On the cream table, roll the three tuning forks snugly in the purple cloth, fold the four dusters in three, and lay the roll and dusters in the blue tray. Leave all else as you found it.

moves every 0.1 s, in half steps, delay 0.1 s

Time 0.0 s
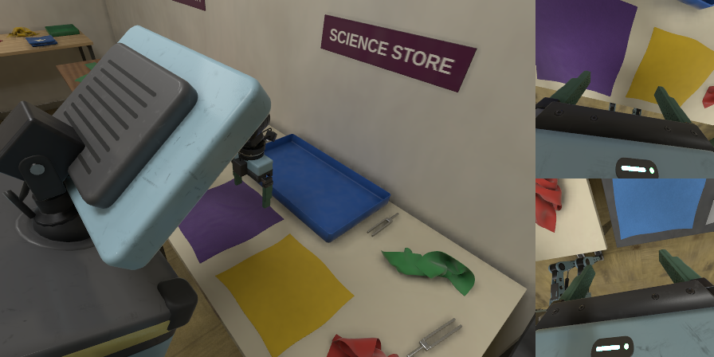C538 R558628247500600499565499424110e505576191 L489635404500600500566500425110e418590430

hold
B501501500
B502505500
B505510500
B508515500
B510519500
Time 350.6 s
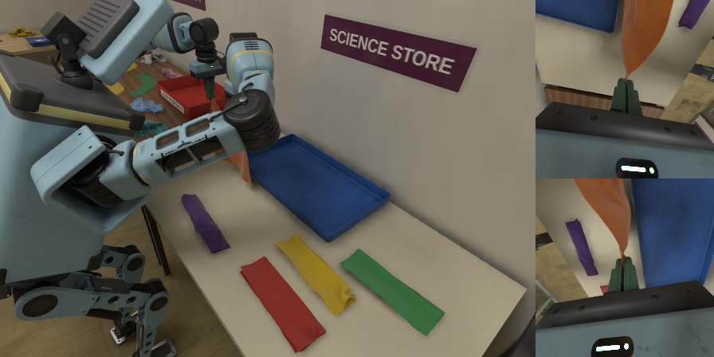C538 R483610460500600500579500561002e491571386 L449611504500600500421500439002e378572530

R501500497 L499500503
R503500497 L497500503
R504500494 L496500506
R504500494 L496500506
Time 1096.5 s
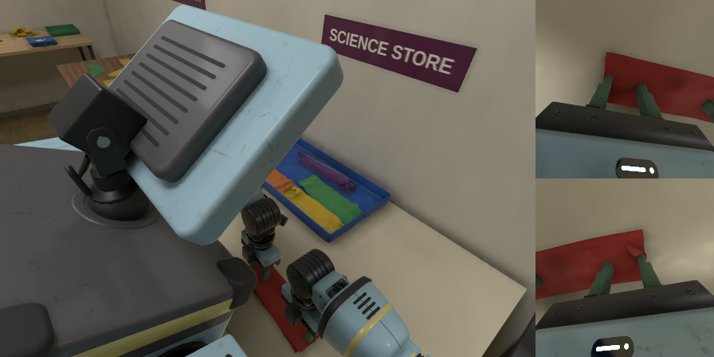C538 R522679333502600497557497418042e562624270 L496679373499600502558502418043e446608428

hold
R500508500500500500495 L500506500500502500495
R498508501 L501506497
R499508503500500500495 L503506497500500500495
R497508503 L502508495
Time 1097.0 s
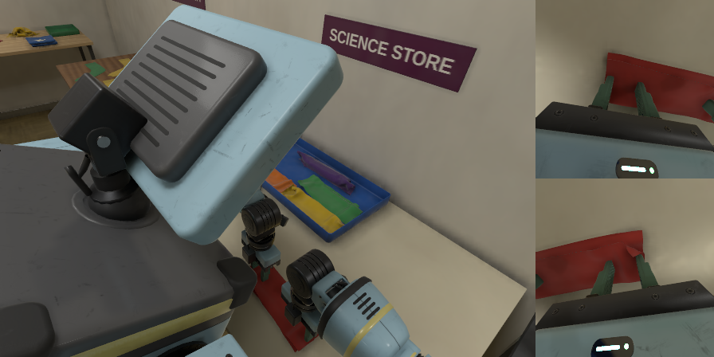C538 R522679333502600498557497418033e562624270 L496679373499600502557502418033e447608428

R497508503498500501495 L502506495498500501495
R497508503 L502506495
R497508503500500500495 L503508497500500500495
R496508506 L505508496
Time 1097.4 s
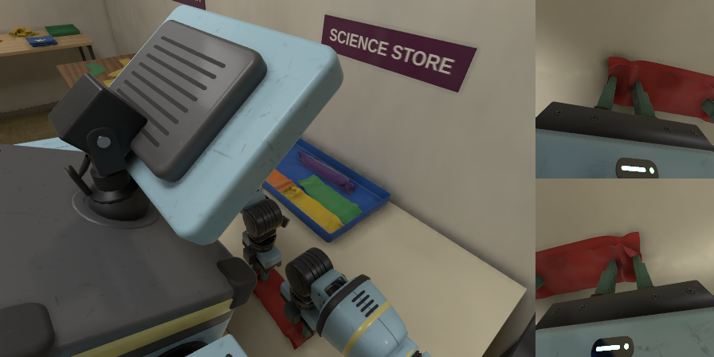C538 R521679334502600498557497418024e561624271 L497679372499600502557502418024e447608427

R495508504500500500495 L505506496500500500495
R497508503 L502506495
R497508503500500500495 L502508495498500501495
R496508506 L502508495
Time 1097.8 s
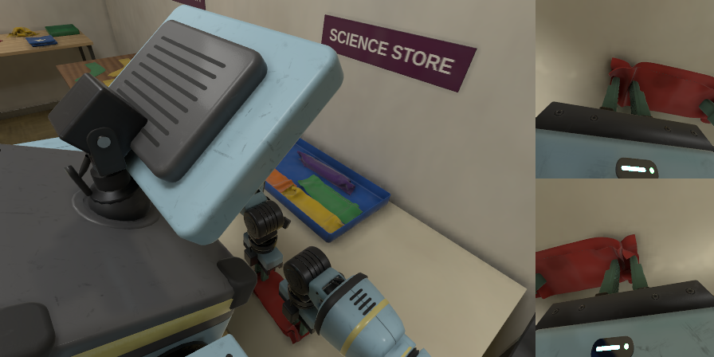C538 R520679335502600498557497418014e561625272 L497679371499600502557502418015e448608426

R496508506500500500495 L502506495500500500495
R496508506 L504508494
R496508506499500503497 L505508496498500501497
L503506497
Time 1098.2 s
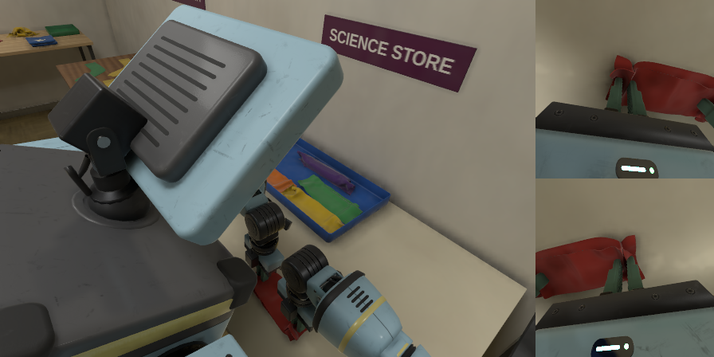C538 R520679336502600497557496418006e561625274 L498679370499600502557502418008e449609426

R497508503500500500497 L503508497498500501497
R496508506 L502508495
L502506495
hold
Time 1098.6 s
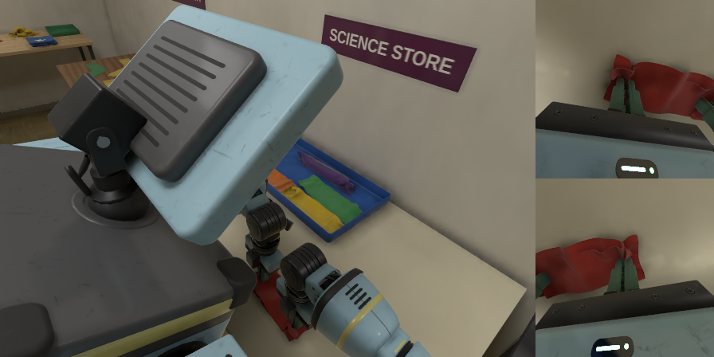C538 R519679337503600497557496418002e561625275 L499679369499600502557502418005e450609425

R498508501501500502500 L502508499500500500497
L500508500500500500504
L500506500498500501504
hold
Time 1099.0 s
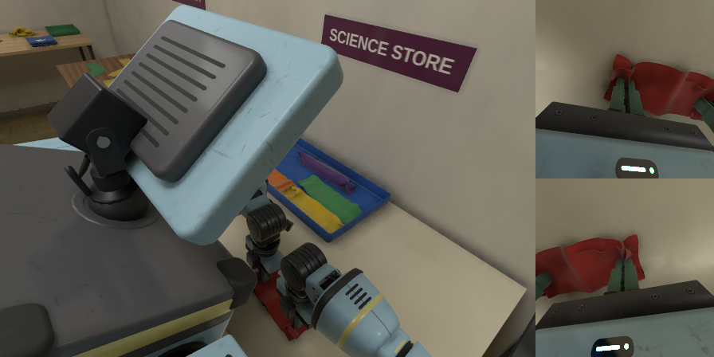C538 R519679337502600497557496418002e561625275 L499679369499600502557503418005e450609425

hold
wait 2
R500508500500500500510
R501508497500500500505
R503506497500500500506
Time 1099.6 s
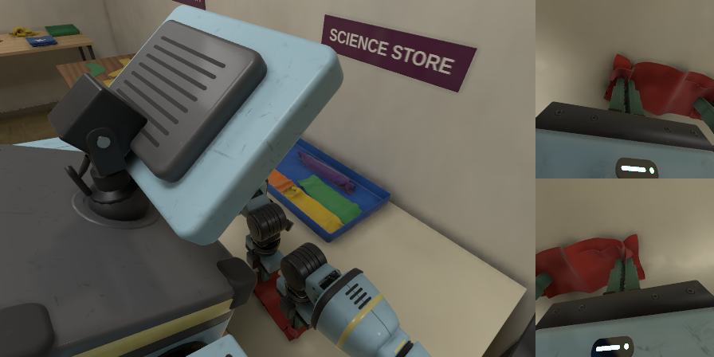C538 R519679337503600497557496418005e561625275 L499679369498600502557502418005e450609425

R504506494
R504506494501500502506
R504506494
R504506494500500500505
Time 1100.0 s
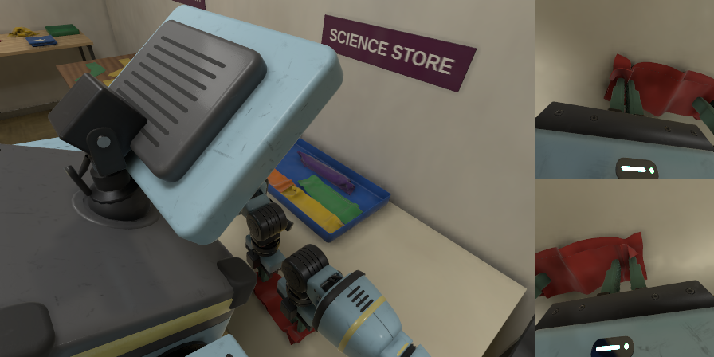C538 R520679336502600498557497418016e561625273 L499679369498600502557502418005e450609425

R504506494
R504506494498500501505
R504506494
R504506494500500500506
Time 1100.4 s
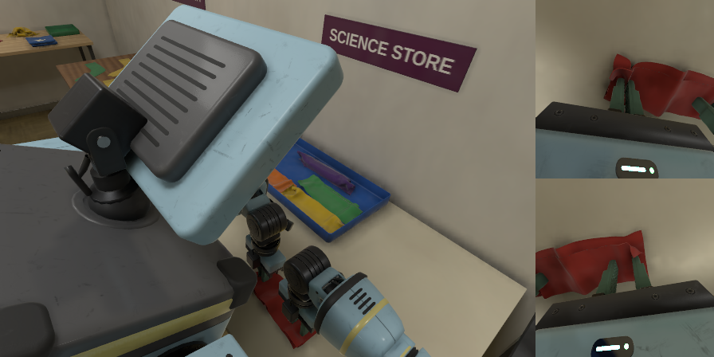C538 R521679335502600497558497418025e561625272 L499679369498600502557502418005e450609425

R504506494
R504506494500500500505
R504506494
R504506494498500501506
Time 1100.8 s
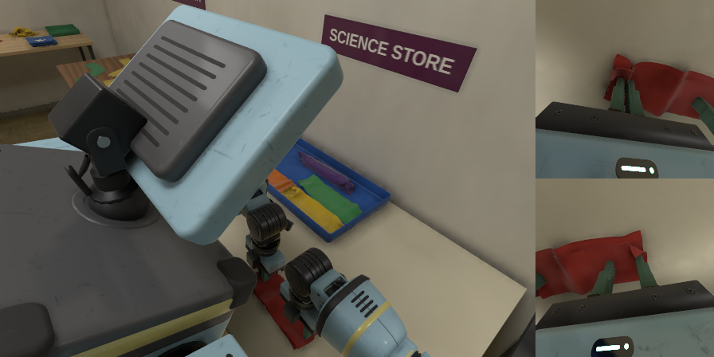C538 R521679334502600498558497418036e561624270 L499679369498600502557502418005e450609425

R503506492
R504506494
hold
hold
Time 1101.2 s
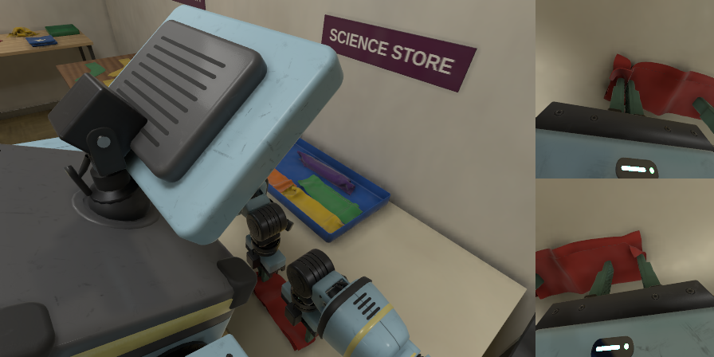C538 R522679333502600498558497418041e562624269 L499679369498600502557502418005e450609425

hold
R501500497
R501494497
R502490499
R500488500500500500504
R501490497500502500500
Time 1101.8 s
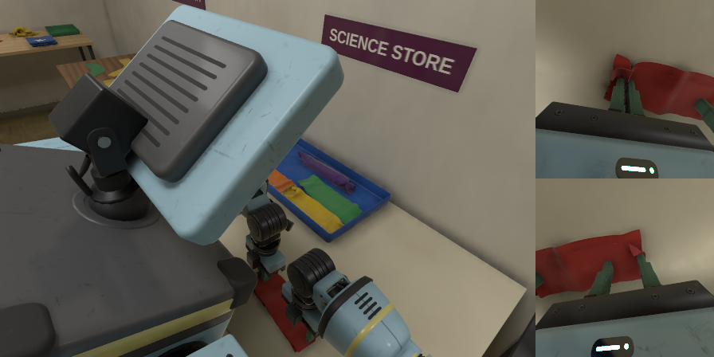C538 R522678333502600497558497418042e562624269 L499679369498600502557502418005e450609425

R503492497
hold
hold
hold
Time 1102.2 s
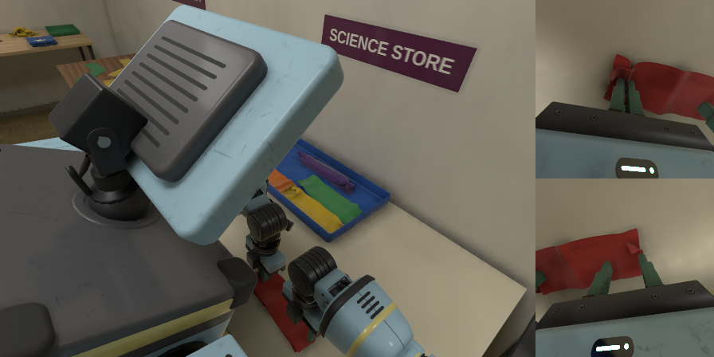C538 R522676332502600497557497418046e562623269 L499679369498600502557502418005e450609425

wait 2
R496500501
R493502505502498499500
R495504504
R498506501
R498508501
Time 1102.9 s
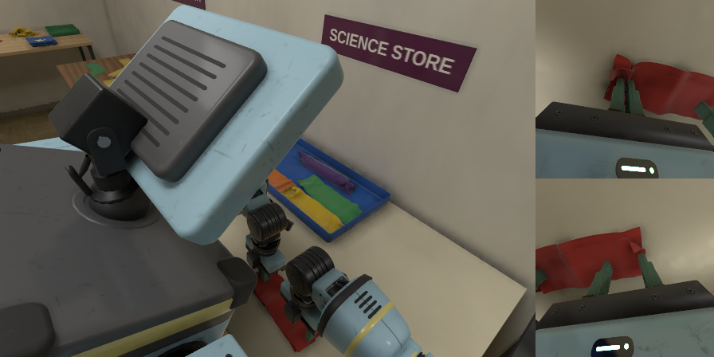C538 R521677333502600498558497418046e562624270 L499679369498600502557502418005e450609425

R500510500
hold
hold
hold
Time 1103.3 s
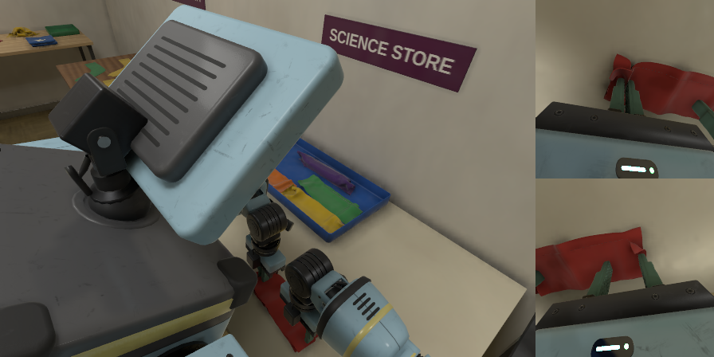C538 R521678333502600498558497418046e562624269 L499679369498600502557502418005e450609425

hold
hold
R501500502
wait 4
R500504500
R500506500
R501508502
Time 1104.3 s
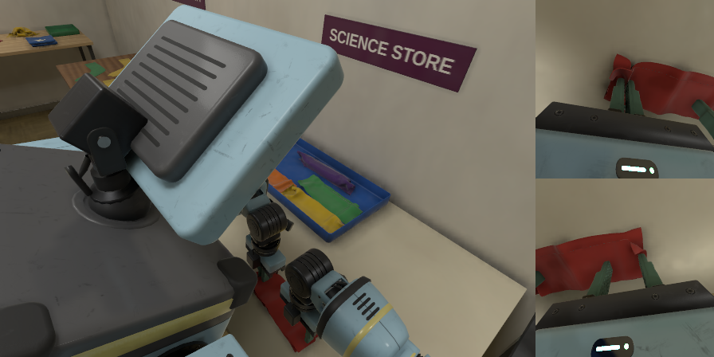C538 R521679333502600498558497418046e562625269 L499679369498600502557502418005e450609425

R503508501
R502510499
R500512500
hold
